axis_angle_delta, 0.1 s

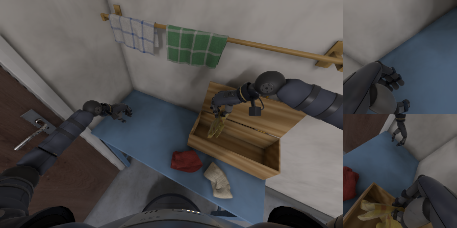R 469 -200 272, 3 -5 -100, 43 90 -4, 0, tips 15 33 124, 22 46 124, 5 46 125, -13 47 122, -28 49 109. L 575 261 103, 0 -10 -99, -89 45 -5, 30, tips 15 -24 124, 21 -69 125, 4 -69 125, -13 -70 122, -28 -71 109. Base. Head 0 52. Camera 125 0 719, 61 0 -79, 0 -100 0

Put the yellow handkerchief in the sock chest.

right position: -1.3 -3.4 -0.2; rotation: -0.71 0.01 -0.71 0.7; thumb: 0.2 1.8 -0.6; index: -0.2 -1.0 -0.4; middle: 0.0 -0.5 -0.3; ring: 0.0 0.0 0.0; little: 0.0 0.1 0.0
left position: 0.0 0.0 0.0; index: 0.0 0.0 0.0; middle: 0.0 0.0 0.0; ring: 0.0 0.0 0.0; little: 0.0 0.0 0.0
base: 0.0 0.0 0.0
